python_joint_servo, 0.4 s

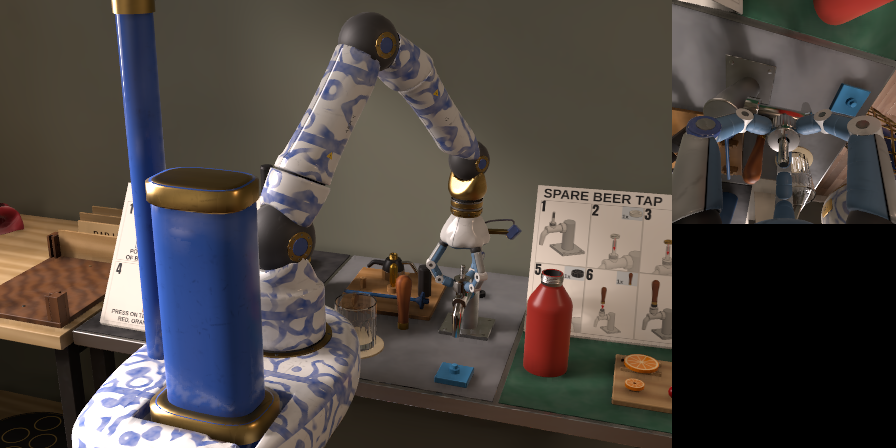R joints 28 27 -4 115 3 39 161, 412 -214 122, 0 1 -100, -97 26 1, 31, tips 0 -24 132, 20 11 132, -21 12 133. Torso joints 581. Base. Camera -1066 -548 786, 87 35 -34, 37 -93 -1
arm.servo_j([0.495, 0.464, -0.063, 2.003, 0.053, 0.683, 2.813])
arm.gripper.move(0.031)
arm.move_thumb(0.000, -0.024, 0.132)
arm.move_index(0.020, 0.011, 0.132)
arm.move_middle(-0.021, 0.012, 0.133)
torso.move(0.581)
base.move(0.000, 0.000, 0.000)

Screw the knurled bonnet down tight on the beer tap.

arm.servo_j([0.614, 0.466, 0.085, 2.002, -0.064, 0.684, 2.191])
arm.gripper.move(0.042)
arm.move_thumb(0.000, -0.029, 0.132)
arm.move_index(0.025, 0.014, 0.132)
arm.move_middle(-0.025, 0.015, 0.133)
